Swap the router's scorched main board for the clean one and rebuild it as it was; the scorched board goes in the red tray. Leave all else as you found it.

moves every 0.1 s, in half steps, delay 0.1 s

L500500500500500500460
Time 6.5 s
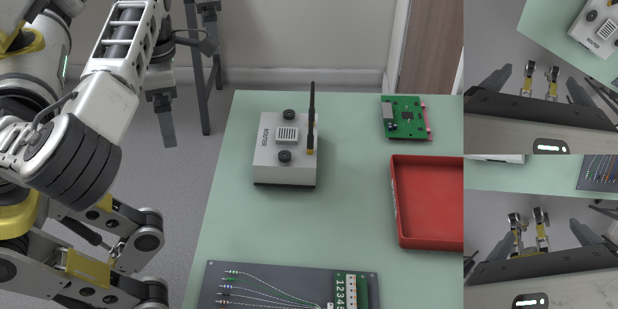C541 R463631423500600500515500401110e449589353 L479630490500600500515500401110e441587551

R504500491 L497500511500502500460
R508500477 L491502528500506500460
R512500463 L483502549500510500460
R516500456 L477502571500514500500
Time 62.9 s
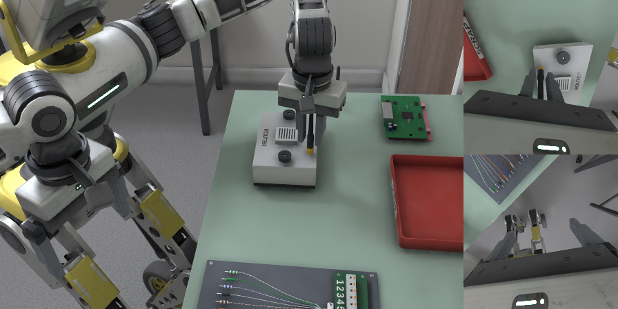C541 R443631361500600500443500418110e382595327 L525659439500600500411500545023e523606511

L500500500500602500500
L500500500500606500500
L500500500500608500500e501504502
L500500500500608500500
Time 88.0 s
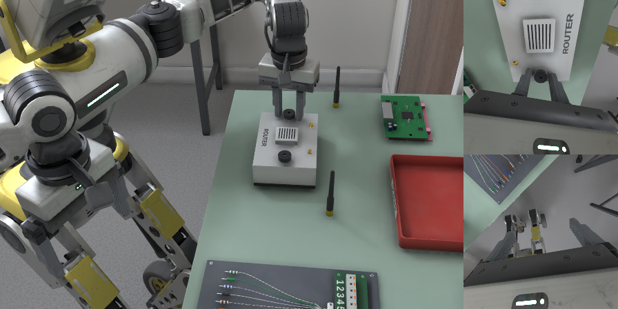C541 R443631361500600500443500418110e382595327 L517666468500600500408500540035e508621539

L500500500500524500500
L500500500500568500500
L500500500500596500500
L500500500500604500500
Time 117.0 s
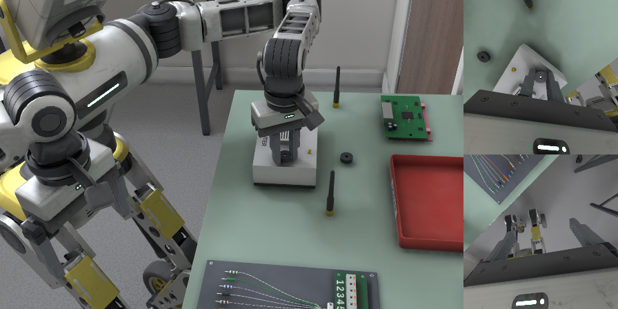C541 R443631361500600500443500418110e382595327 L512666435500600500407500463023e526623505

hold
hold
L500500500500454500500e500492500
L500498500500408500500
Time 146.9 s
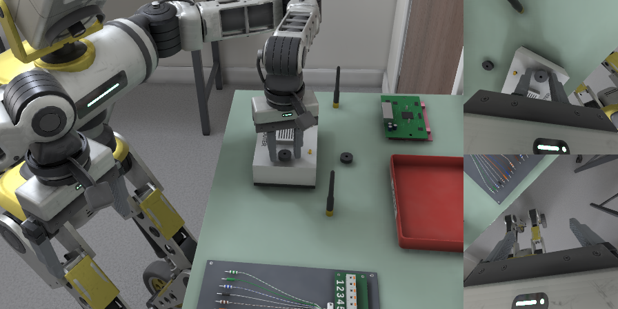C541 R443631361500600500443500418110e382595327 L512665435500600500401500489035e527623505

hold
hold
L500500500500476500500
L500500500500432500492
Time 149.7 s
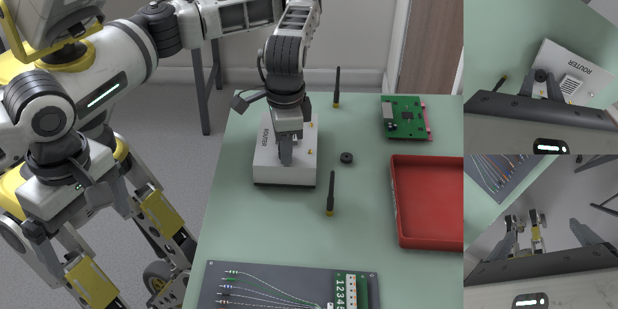C541 R443631361500600500443500418110e382595327 L512665435500600500484500599025e526619505

L500498500500418500500
L500496500500462500500
L500494500500490500500
hold
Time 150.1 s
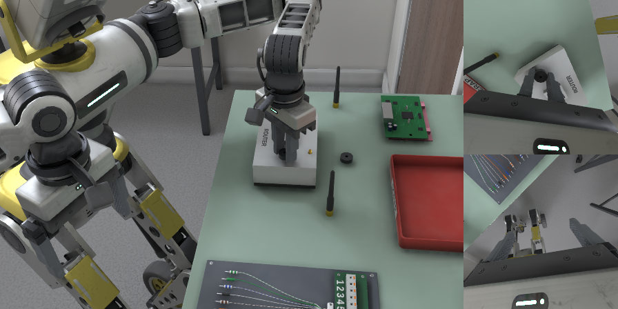C541 R443631361500600500443500418110e382595327 L513664435500600500440500580025e526617506

hold
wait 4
L500502500
hold
hold
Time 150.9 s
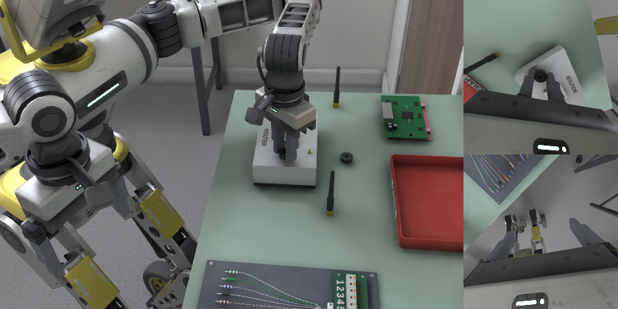C541 R443631361500600500443500418110e382595327 L512664435500600500441500580025e526617506

hold
L498484499500520500500
L494470495500544500500
L480476481500570500500
L463492465500590500500
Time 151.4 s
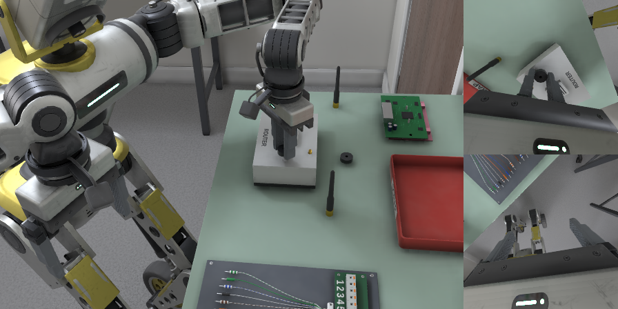C541 R443631361500600500443500418110e382595327 L511660434500600500461500592025e527616503

L449514452500598500500
L440530445500602500500
L437536439500602500500e505514415
L437538441500602500500e498512413
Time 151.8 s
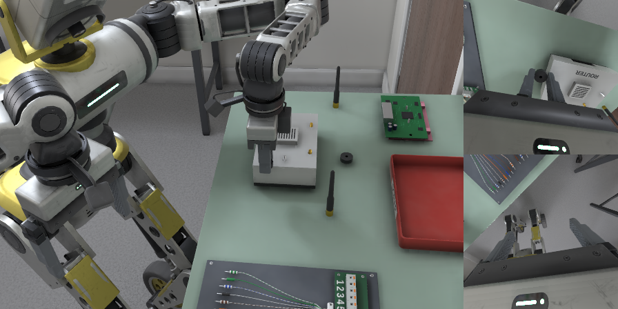C541 R443631361500600500443500418110e382595327 L501663425500600500525500597025e528618491

L443542448498602501500
L454546455498598501500
L471546473498580501500
L489542491500558500500
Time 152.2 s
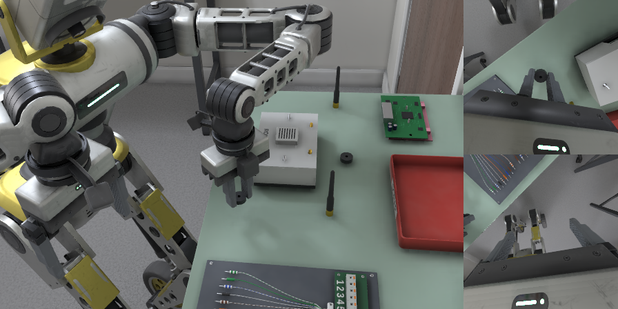C541 R443631361500600500443500418110e382595327 L489672413500600500586500552025e527622474

L498532499500534500500
L500520500498514501500
L501512502500504500500
L502508501
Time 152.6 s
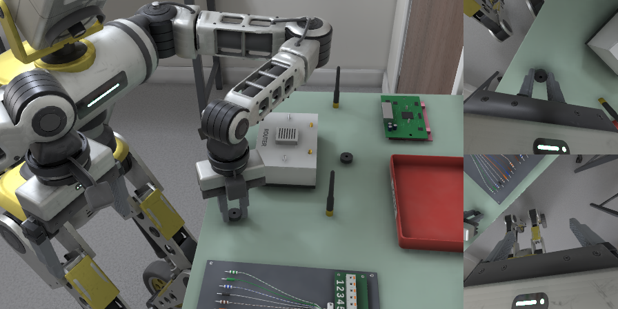C541 R443631361500600500443500418110e382595327 L487679412500600500597500524025e527626472

hold
hold
L500500500
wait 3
L500500500500500500534
hold
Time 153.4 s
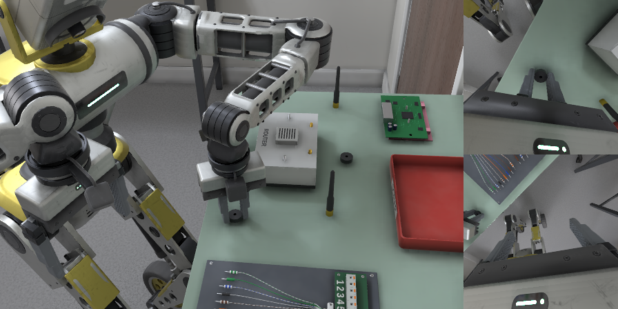C541 R443631361500600500443500418110e382595327 L487680412500600500597500524025e527626472

hold
hold
L500492500500508500500
L500474500500526500500
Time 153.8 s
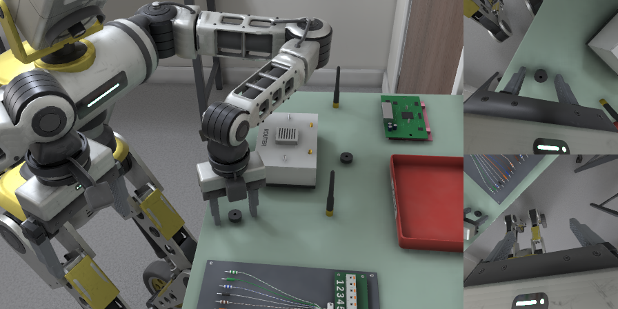C541 R443631361500600500443500418110e382595327 L487680412500600500597500523059e527626472

L507456510500548500500
L522448531500574500500
L536448552500592500500
L550460571500598500500
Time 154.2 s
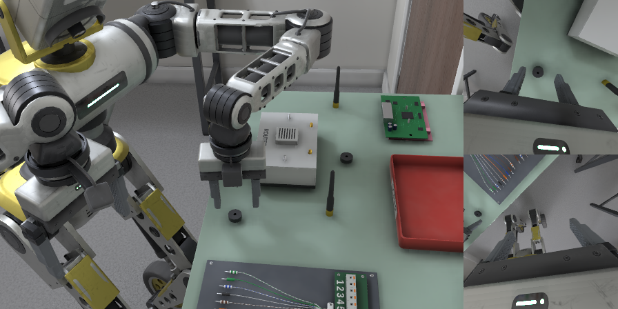C541 R443631361500600500443500418110e382595327 L491670417500600500598500479059e528621480

L558472583500600500500
L561476587500600500500
L559474587502600499500
L558474585502598499500
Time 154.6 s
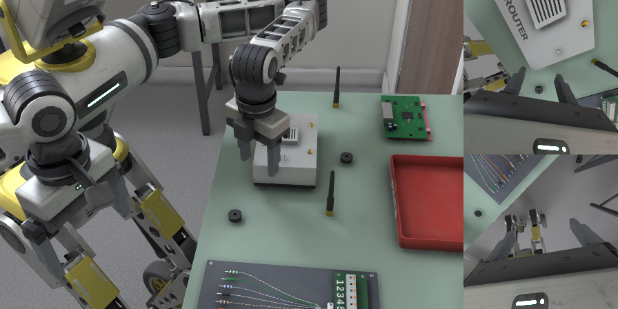C541 R443631361500600500443500418110e382595327 L503663435500600499557500418059e526621505

L551480577502590499500
L540488559502572499500
L526496538500554500500
L514504521500534500500e486496525
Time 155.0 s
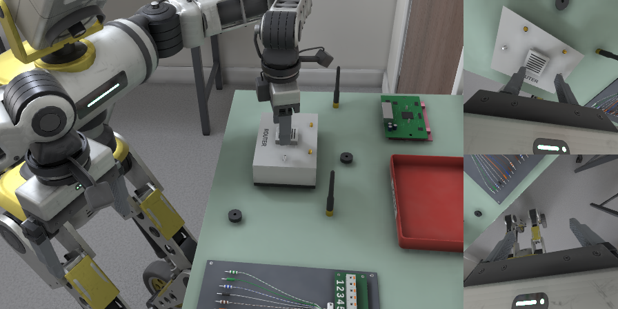C541 R443631361500600500443500418110e382595327 L514660450500600500500500400059e521621521

L507508508502520499500
L502506501502510499500
L500506500500504500500
hold
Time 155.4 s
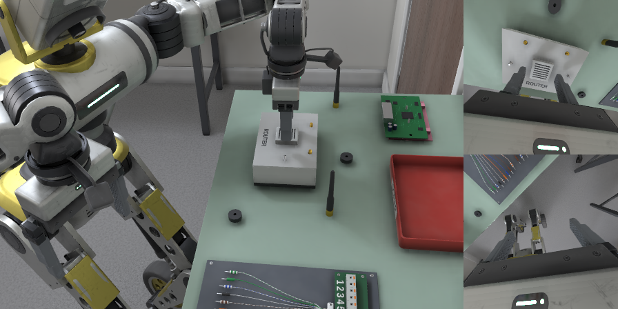C541 R443631361500600500443500418110e382595327 L515661452500600500486500401059e520621522

hold
hold
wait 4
L500512500
L502524499
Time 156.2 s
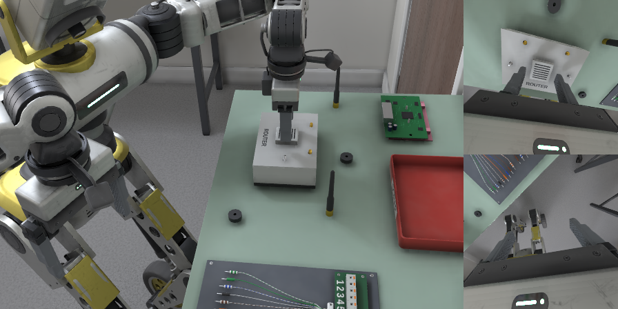C541 R443631361500600500443500418110e382595327 L515662451500600500486500401059e520621522

L502524499
L500518500
hold
L500502500
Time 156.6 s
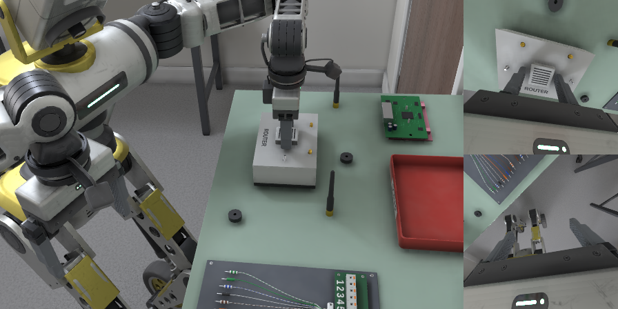C541 R443631361500600500443500418110e382595327 L515666451500600500486500401059e520622523

hold
hold
L500500500500502500479
hold
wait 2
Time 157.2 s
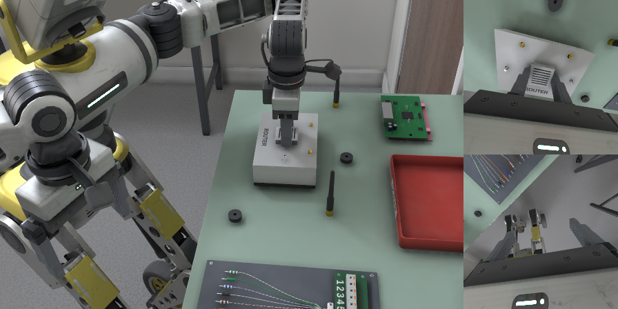C541 R443631361500600500443500418110e382595327 L515666451500600500485500401043e520623523

L500490500
L500474500
L500456500500500500490
L500446500
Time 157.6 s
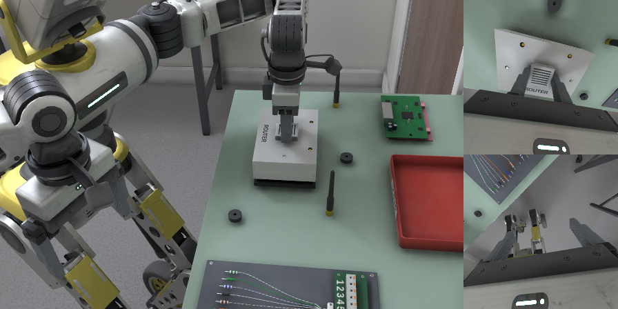C541 R443631361500600500443500418110e382595327 L515662451500600500485500401044e520622522

L500444500
L500446500
L500446506500490500500
L499444519500476500500
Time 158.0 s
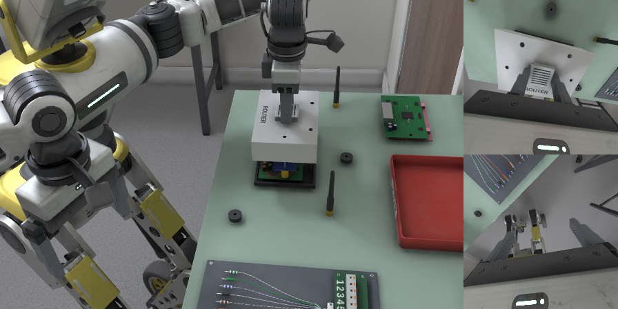C541 R443631361500600500443500418110e382595327 L515649452500600500488500401043e521617520

L500458542500454500500
L499484567500426500500
L497502582500408500500
L496508587500404500500
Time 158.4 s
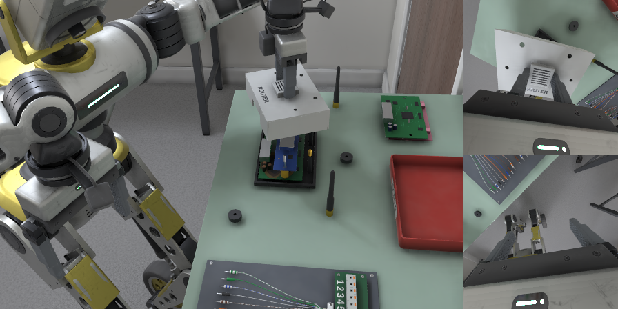C541 R443631361500600500443500418110e382595327 L515644465500600500538500408043e514617532

L498508586502404499500
L498508586502404499500
L497518582500408500500
L497536576500414500500
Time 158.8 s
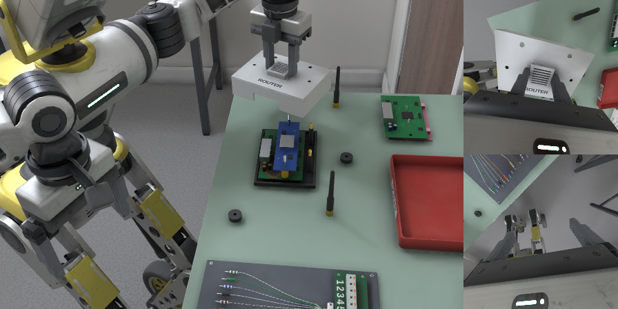C541 R443631361500600500443500418110e382595327 L514646482500600500586500449043e502619545

L498558557501436502500e426514546
Re499502498 L499578525501470502500e448512528
L500578506
L500560500
